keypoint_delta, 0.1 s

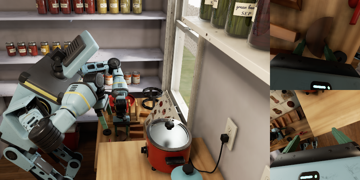R -125 635 924, 26 97 -2, -7 0 -100, 110. L -81 990 1267, 2 97 -26, -100 0 -9, 60. Base. Camera 1004, 0 46 89, 100 -1 0

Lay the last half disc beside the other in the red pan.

L500485500510500500491500498 B500500500
